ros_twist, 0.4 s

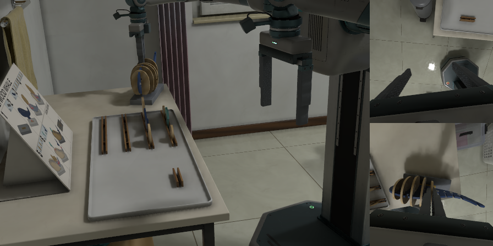R 477 -617 881, -1 0 -100, -55 -84 1, 5. L 471 377 986, 0 0 -100, 0 -100 0, 128. Base. Camera 1045 1214 1353, -35 -86 -36, -92 39 -5

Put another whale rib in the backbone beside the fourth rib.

right_twist: {linear: {x: 0.000, y: 0.000, z: -0.025}, angular: {x: 0.00, y: 0.00, z: 0.00}}
right_gripper: {position: 0.000}
left_twist: {linear: {x: 0.000, y: 0.000, z: 0.000}, angular: {x: 0.00, y: 0.00, z: 0.00}}
left_gripper: {position: 0.128}
cmd_vel: {linear: {x: 0.000, y: 0.000}, angular: {z: 0.000}}
